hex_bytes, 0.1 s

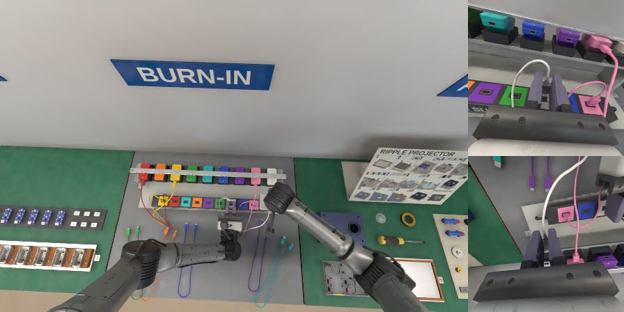R 137 787 103, 0 100 0, -100 0 4, 11. L -13 857 116, 4 8 100, 100 0 -4, 15. Base. Head 0 69. Camera 940, 0 93 36, 100 0 0

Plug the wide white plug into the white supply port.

800800800800800800FEC7E0802801800800800FFF800800800800800
